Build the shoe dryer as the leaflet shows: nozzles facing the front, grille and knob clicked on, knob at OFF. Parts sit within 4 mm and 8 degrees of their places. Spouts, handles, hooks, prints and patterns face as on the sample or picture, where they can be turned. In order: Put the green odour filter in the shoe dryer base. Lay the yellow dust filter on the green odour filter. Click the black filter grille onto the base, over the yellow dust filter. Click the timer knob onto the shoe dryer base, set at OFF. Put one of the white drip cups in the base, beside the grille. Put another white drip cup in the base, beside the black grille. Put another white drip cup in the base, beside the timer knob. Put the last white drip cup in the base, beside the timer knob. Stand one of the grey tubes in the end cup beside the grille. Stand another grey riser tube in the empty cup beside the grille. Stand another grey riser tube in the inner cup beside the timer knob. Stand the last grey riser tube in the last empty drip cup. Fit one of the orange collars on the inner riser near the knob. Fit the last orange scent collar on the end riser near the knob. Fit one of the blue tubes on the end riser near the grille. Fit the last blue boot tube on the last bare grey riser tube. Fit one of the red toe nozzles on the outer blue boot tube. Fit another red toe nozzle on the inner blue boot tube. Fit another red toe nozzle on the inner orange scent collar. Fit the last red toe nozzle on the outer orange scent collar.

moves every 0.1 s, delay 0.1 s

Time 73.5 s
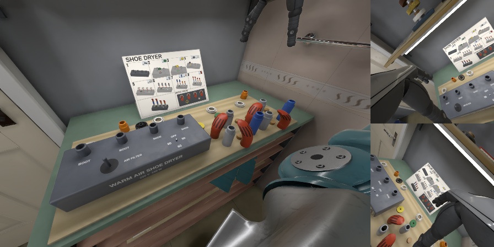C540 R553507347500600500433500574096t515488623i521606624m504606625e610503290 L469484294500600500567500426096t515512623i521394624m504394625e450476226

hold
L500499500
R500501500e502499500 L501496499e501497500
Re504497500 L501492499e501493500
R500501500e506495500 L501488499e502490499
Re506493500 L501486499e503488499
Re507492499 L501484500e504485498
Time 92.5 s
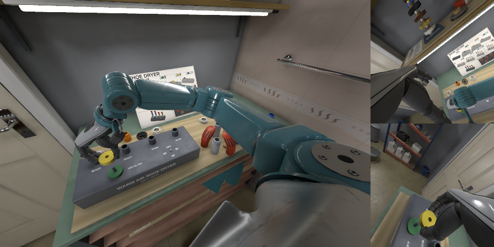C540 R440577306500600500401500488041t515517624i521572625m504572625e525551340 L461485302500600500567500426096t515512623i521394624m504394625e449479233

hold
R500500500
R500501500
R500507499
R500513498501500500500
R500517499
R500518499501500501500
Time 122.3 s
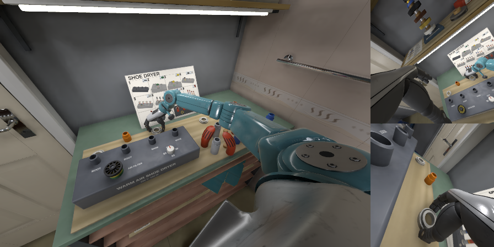C540 R460615377500600500400500506055t515512624i521581625m504582625e544564340 L461484302500600500567500426096t515512623i521394624m504394625e449479233

Rt500499500i500501500m500495500
Rt500502500i500499500m499500500
Rt500507500i500497500m500500499
hold
Ri500496500m501498500
hold
Rm500497500
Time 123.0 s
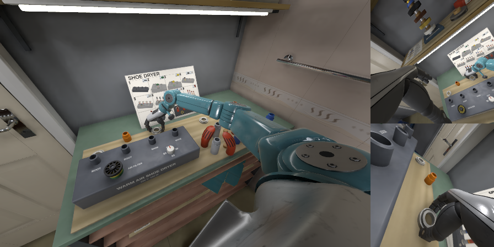C540 R460615377500600500400500506051t515513625i521579626m504580625e544564340 L461484302500600500567500426096t515512623i521394624m504394625e449479233

R499499500
R499492500
R499483498
R496472494500499500500
R491466488
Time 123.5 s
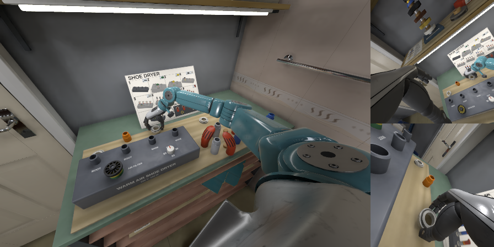C540 R459608375500600500400500505051t515513625i521579626m504579625e545562341 L461484302500600500567500426096t515512623i521394624m504394625e449479232

R484465479500498500500
R479468470500497500500
R474475464500497500500
R472481461500497500500
R471486459499497500500e480494499
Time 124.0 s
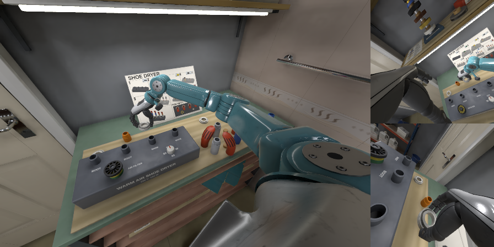C540 R449594362500600500400500501051t515513625i521579626m504579625e541558342 L461484302500600500567500426096t515512623i521394624m504394625e449479233

R470487459499497500500e478493498
R470486459500496500500
R470486459500496500500
R471487459500496501500
R471487459500497501500
